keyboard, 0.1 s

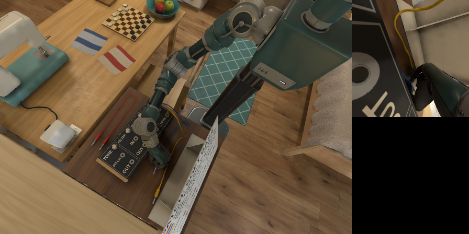R 23 796 78, -21 82 -54, 93 0 -36, 1, tips 17 34 106, 18 58 107, 6 43 65, -10 41 58, -21 40 53. Base. Camera 796, 13 92 37, 99 -13 0

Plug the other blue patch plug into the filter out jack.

> r3 x1
